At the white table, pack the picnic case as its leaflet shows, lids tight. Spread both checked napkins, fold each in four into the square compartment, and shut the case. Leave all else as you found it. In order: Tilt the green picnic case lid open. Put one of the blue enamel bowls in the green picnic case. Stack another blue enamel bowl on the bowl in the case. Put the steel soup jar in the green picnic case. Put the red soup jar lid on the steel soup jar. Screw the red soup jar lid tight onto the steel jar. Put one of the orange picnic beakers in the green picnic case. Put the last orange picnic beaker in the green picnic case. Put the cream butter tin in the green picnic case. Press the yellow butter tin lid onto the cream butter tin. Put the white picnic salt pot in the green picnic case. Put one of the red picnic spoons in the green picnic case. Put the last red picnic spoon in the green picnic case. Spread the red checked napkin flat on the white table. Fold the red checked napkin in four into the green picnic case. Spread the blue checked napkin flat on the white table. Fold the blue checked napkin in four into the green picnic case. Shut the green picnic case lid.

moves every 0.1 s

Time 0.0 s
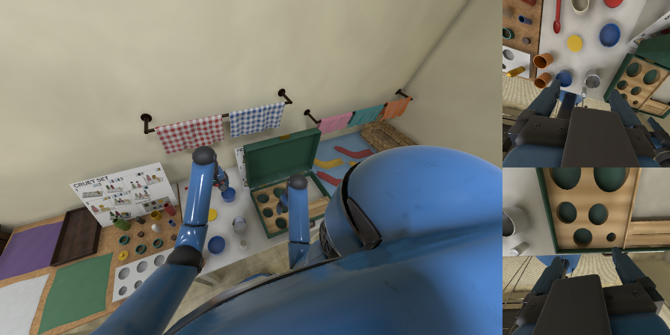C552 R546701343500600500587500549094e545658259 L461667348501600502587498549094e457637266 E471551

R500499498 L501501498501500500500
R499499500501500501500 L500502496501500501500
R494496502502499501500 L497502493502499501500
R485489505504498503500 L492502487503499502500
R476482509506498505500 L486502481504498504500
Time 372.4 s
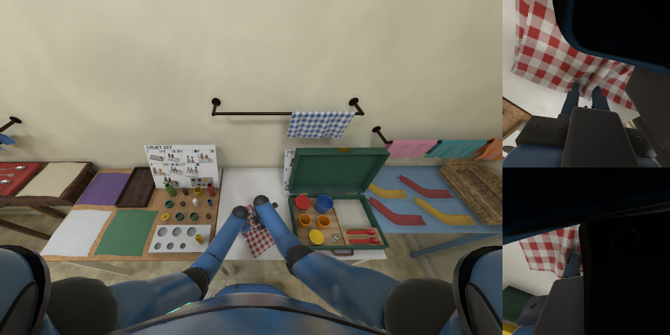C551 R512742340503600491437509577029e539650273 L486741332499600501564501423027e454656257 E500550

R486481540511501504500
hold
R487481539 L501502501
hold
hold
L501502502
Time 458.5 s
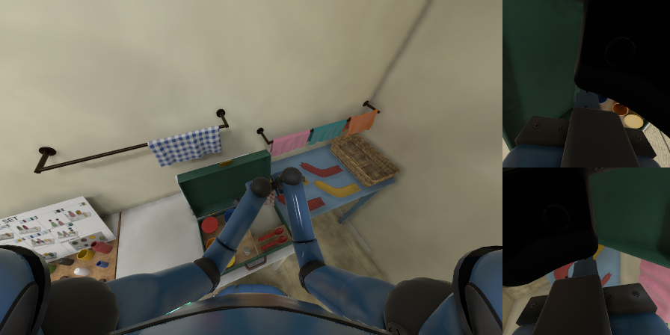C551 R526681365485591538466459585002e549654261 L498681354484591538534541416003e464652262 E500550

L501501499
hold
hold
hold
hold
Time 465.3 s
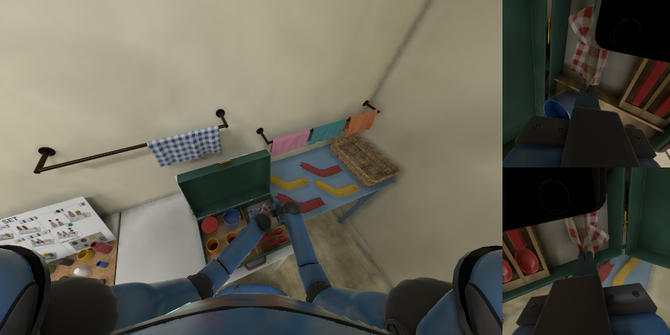C551 R529725352479591537462458582002e551657245 L501724340486590540538543418003e458656251 E500550

R498483503501500500500 L499485502
R497477506 L497479504
R496474507501500500500 L497476506501500501500
R496473509 L497475508
R496473510501500500500 L497474509
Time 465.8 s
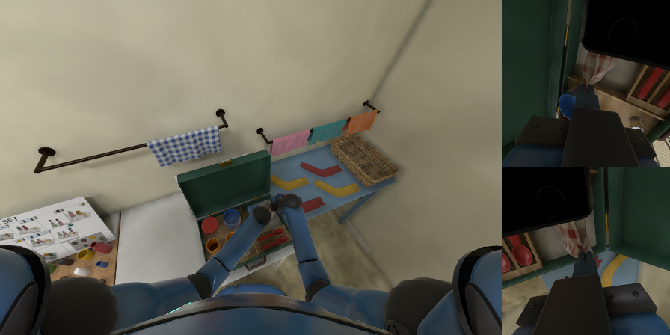C551 R527712357479590538462456582002e551657248 L500713344485590541538543418003e457656251 E500550

R496473510 L497475508501500501500
R495474511501500501500 L497476509
R494475513 L496477510501500501500
R493482518502499501500 L495480514502500501500
R491489524504499502500 L494484519503500501500
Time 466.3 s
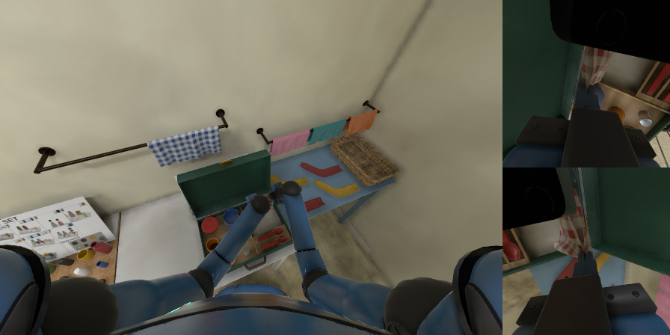C551 R524699365477589540462454580002e550656256 L497699351484589543538546419003e459655255 E500550

R489496526504498502500 L492490522503499502500
R489503525504496502500 L491497524504498502500
R492513519504496503500 L493508520505497502500
R494522513504496503500 L494517514505496501500
R494524511504494503500 L496522509505495501500
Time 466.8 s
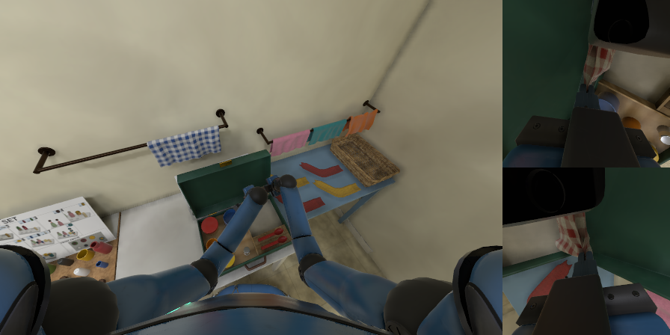C551 R519703377470585544460447575002e548653265 L493700363479585548540552425003e461653260 E500550

R494520512504494503500 L497523507505495501500
R495514512504495503500 L498520506505496501500
R496510511504495502500 L498516505504497501500
R497504509504496502500 L499511502503497501500
R498497506504498501500 L500506500
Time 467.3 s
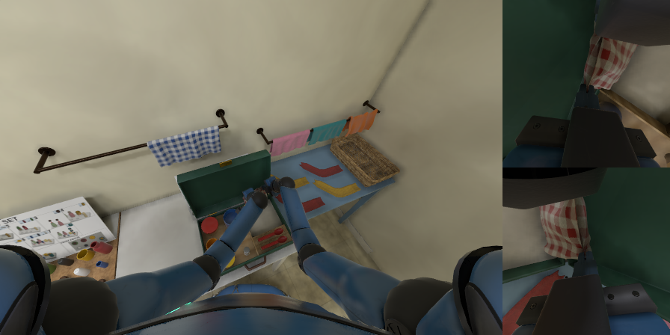C551 R517712384463581545455442568002e548651272 L492710367474581552545558432003e463652263 E500550

R499492504 L500502499
hold
hold
hold
R498489505
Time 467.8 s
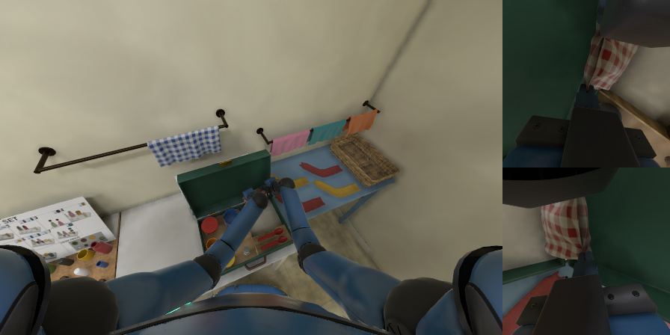C551 R517713384462581545455442567002e548650272 L491711368473581553545559433003e463652264 E500550

R499489504
R500490501 L501500496
R501491497502501500500 L502500492500501500500
R503492492501503500500 L504501488498503499500
R505495488500504499500 L505502485497505499500
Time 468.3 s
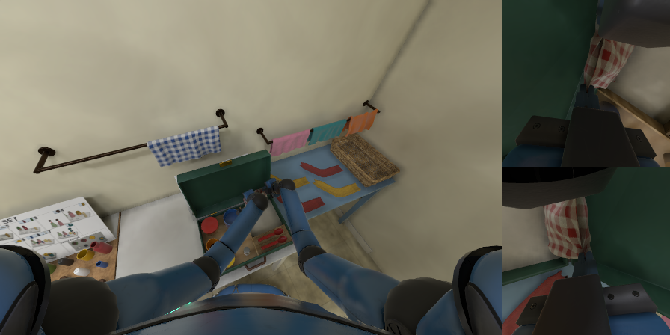C551 R517714382463581545456442569002e549652269 L492711366474581552544558432003e462653262 E500550

R506498485499505498500 L505503483497506499500
R506500483499505498500 L505504484497505499500
R506504483498505498500 L505509486497505499500
R506507484498505498500 L505512488497504499500
R506509485498504498500 L504514488497504499500
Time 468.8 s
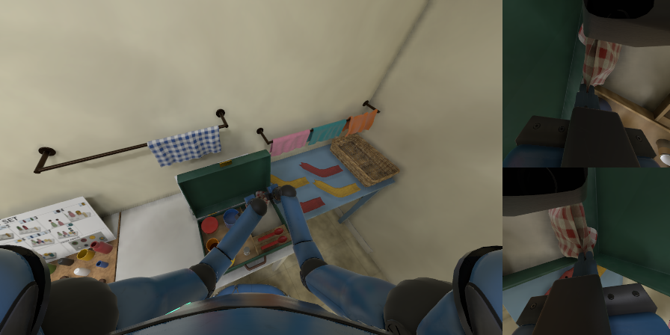C551 R521716373471585545461447575002e549655261 L495714358482585549538552424003e460654258 E500550

R506512484497504498500 L503514489497504499500
R505512484497504498500 L504514489497503498500
R505512484497504498500 L504513489496502498500
R505512485496503498500 L504513488496502499500
R505513485496502498500 L505513487496502499500
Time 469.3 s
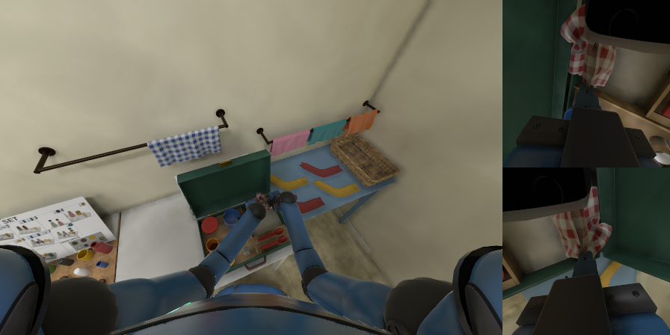C551 R525722365477588541465453581002e550656256 L497722353487589544536546418003e459655256 E500550

R505512485496502498500 L505512487496501499500
R505511485496501498500 L505511487496501499500
R504509487497501498500 L504509489497501500500
R503508489498501498500 L503507490498501500500
R502506492498501499500 L502504493498501499500
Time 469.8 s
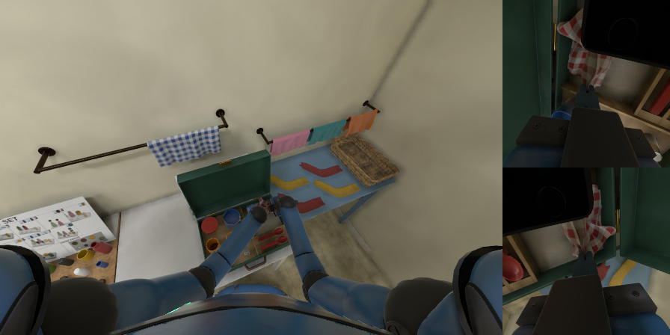C551 R527727359481591536465459585002e550656253 L499727348488591539535540415003e459655255 E500550

R501504494 L501503495
hold
L501501497
hold
hold
R501502496499500499500 L501502496499500500500
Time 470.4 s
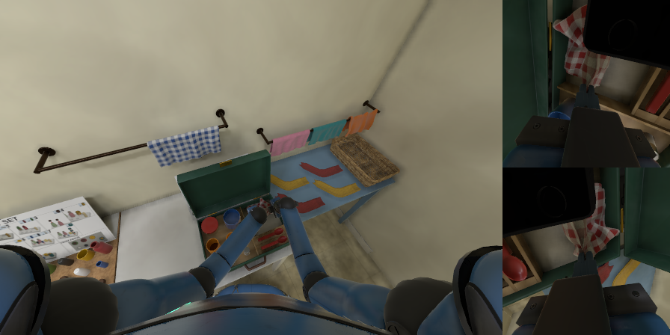C551 R527728358482592535466461585002e550656253 L500728347489592538534539415003e459655255 E500550

R502505493 L502505493
R503508489497500499500 L503508489497500499500
R504511486496500498500 L504511486496500499500
R505512484496500497500 L506512484495500499500
R506512483495500497500 L506513483495500498500
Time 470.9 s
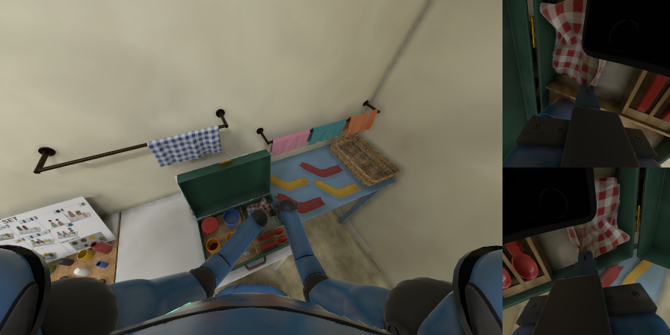C551 R530733352485594530464467587002e550657251 L501733341490594532535533412003e460655255 E500550

R506512483494501498500 L506512482494500498500
R506512482494501498500 L506512481494500498500
R506511482495500497500 L507510482494500498500
R506510482495500497500 L507510482494500498500
R505509484495500497500 L506508484494500498500
